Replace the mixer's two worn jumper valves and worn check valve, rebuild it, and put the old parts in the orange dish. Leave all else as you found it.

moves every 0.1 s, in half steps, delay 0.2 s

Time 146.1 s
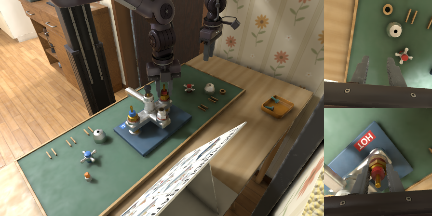C541 R498621402500600500599500516030e439508382 L545610449500600500442500419032e542507515

hold
R497502501500506500500
R497502501500542500500
R497502501500584500500
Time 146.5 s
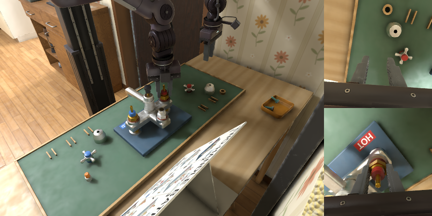C541 R498621401500600500599500516030e439508382 L545610449500600500442500419032e542507515

R497502501500602500500
R497502501500602500500
R497502501500602500500
R497502501500604500500
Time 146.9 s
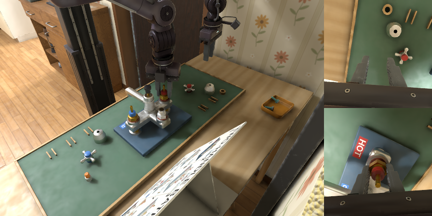C541 R498621402500600500594500465030e437513380 L545610448500600500442500419032e542507515

R497502501500604500500 L497498501
R497502501500604500500
R497502501500604500500
R497502501500604500500
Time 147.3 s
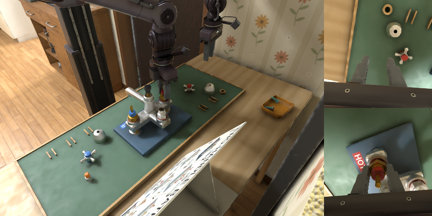C541 R498621402500600500541500409030e435520379 L545610449500600500442500419032e542507515

R497502501500604500500
R497502501500604500500
R497502501500604500500e498518506
R497500501500604500500e502506505
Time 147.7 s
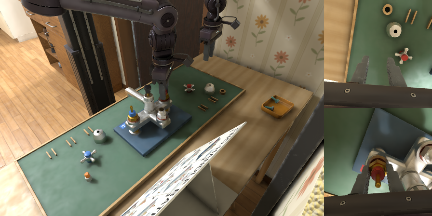C541 R498621402500600500464500407030e432527379 L545610449500600500442500419032e542507515

R497500501500604500500e504502506
R497500501500604500500e502502505
R497500501500602500500e503496503
R497500501500602500500e504502506
